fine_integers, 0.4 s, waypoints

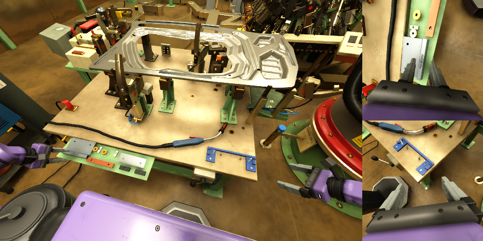R 376 -356 135, 37 53 -76, 82 -57 0, 94. L 249 641 62, 45 -17 -87, -89 0 -46, 36. Base. Head 14 53. Camera 122 18 706, 58 14 -80, 24 -97 0
37620,-35557,13538,-23820,-12397,-8717,9400,24915,64108,6178,-19769,20540,-6668,3620,0,0,0,2433,9242

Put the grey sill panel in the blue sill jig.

37631,-35573,13518,-23824,-12395,-8715,9400,23990,65719,6168,-19668,20479,-6682,3620,0,2,0,2433,9242
